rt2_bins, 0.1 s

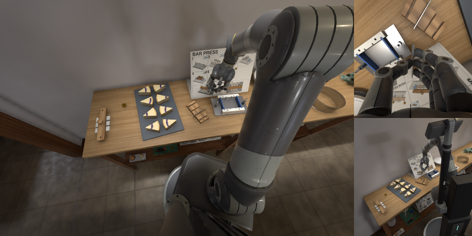R 577 141 140, -1 8 -100, 11 99 8, 0, tips 0 -12 176, 30 10 178, 0 10 178, -30 10 178. Base. Camera 2 179 754, 44 16 -88, 34 -94 0

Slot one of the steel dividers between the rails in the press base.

0 130 111 128 130 127 151 255 128 128 128 128 128 128 128 128 128 128 128 128 128 128 128
